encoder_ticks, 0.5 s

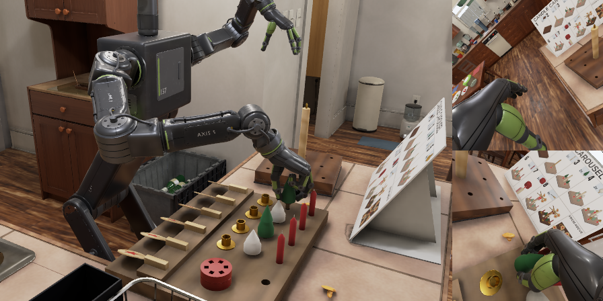R joints 66 51 -63 90 76 -61 0, 571 -236 69, 0 0 -100, 83 56 0, 28, tips 15 23 124, 24 66 126, 6 66 125, -10 41 57, -22 40 52. L joints 120 83 -71 125 96 -100 42, 340 340 321, 0 0 -100, -100 0 0, 96, tips 15 12 123, 21 -106 124, 4 -106 125, -13 -107 122, -28 -104 102. Torso joints 460. Base. Camera 813 -1186 563, -37 85 -37, 91 41 3
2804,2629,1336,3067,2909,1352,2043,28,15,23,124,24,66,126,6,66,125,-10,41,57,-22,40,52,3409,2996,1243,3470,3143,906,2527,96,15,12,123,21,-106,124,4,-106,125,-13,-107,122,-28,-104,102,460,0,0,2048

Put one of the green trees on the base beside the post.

2854,2581,1338,3118,2871,1284,2148,13,17,43,119,23,55,123,6,58,122,-10,44,56,-21,41,52,3409,2996,1243,3469,3142,906,2527,96,15,12,123,21,-106,124,4,-106,125,-13,-107,122,-28,-104,102,460,0,0,2048
